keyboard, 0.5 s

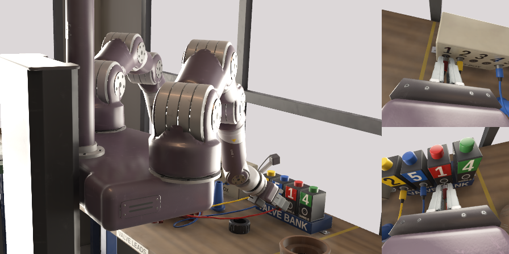R 279 560 1467, 66 59 47, 58 0 -82, 13. L 52 560 1794, 59 68 44, 60 1 -80, 13. Base. Camera 631, 1 23 97, 100 -3 0

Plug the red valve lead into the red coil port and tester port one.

R> r1 x13 L> d7 r1 w5 x13
